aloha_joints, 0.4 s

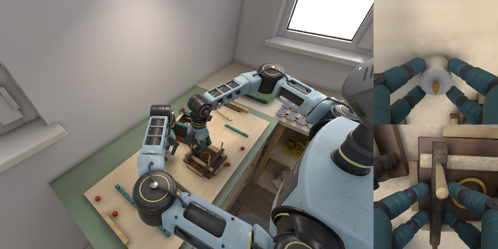R joints 99 20 -100 92 -82 83 68, 464 -28 71, 0 0 -100, -100 -4 0, 17, tips 19 -15 131, 19 19 132, -19 17 131, -19 -16 131. L joints 90 18 -93 70 -89 87 -42, 553 76 56, 0 0 -100, -6 -100 0, 23, tips 18 20 131, 19 -19 131, -19 -20 131, -19 20 131. Torso joints 551. Base. Camera 174 390 681, 47 -56 -69, -77 -64 -1
[1.578, 0.322, -1.621, 1.224, -1.554, 1.524, -0.731, 0.20, 0.018, 0.020, 0.131, 0.019, -0.019, 0.131, -0.019, -0.020, 0.131, -0.019, 0.020, 0.131, 1.723, 0.350, -1.739, 1.604, -1.434, 1.450, 1.191, 0.15, 0.019, -0.015, 0.131, 0.019, 0.019, 0.132, -0.019, 0.017, 0.131, -0.019, -0.016, 0.131, 0.551, 0.000, 0.000, 0.000]

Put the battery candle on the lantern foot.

[1.579, 0.322, -1.621, 1.225, -1.554, 1.524, -0.731, 0.02, 0.018, 0.016, 0.130, 0.019, -0.011, 0.130, -0.019, -0.014, 0.129, -0.019, 0.015, 0.130, 1.723, 0.350, -1.739, 1.605, -1.434, 1.450, 1.191, 0.19, 0.019, -0.018, 0.131, 0.019, 0.019, 0.131, -0.019, 0.019, 0.132, -0.019, -0.018, 0.131, 0.551, 0.000, 0.000, 0.000]
